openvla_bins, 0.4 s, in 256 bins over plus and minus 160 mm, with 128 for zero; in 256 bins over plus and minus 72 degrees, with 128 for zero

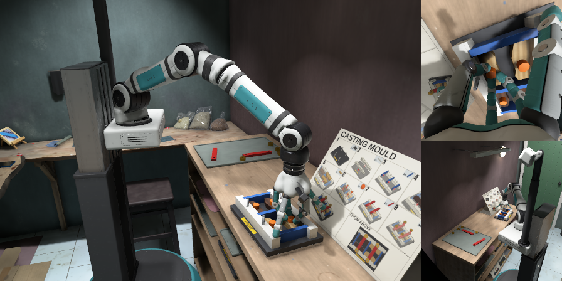R 239 227 926, 4 94 33, -60 -24 76, 17, tips 0 -16 147, 106 -35 135, 9 12 147, -10 14 147, -106 -34 136. Base. Camera 584, -3 -94 -33

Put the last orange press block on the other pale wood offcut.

128 128 128 128 128 128 28 128 125 129 128 128 128 130 131 129 127 130 129 130 129 130 128 128 128
